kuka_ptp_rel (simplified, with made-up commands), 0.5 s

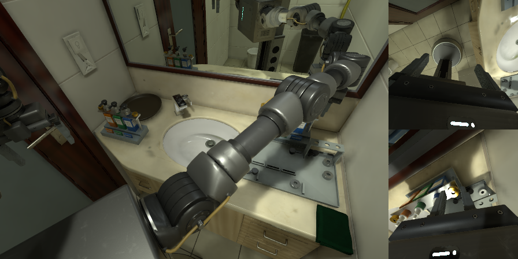R joints 170 71 93 28 38 79 -160, 139 -921 160, 0 0 -100, -95 -32 0, 34. L joints 156 -3 -114 97 -49 62 -161, 386 -22 343, 0 0 -100, 0 -100 0, 110. Torso joints 611. Base. Camera -101 -212 690, 62 -33 -71, -54 -84 -9

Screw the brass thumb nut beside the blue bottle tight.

R: PTP_REL {A1 -2.14, A2 -3.74, A3 4.21, A4 7.89, A5 -15.82, A6 -3.06, A7 28.25}
R: GRIP(21.2)
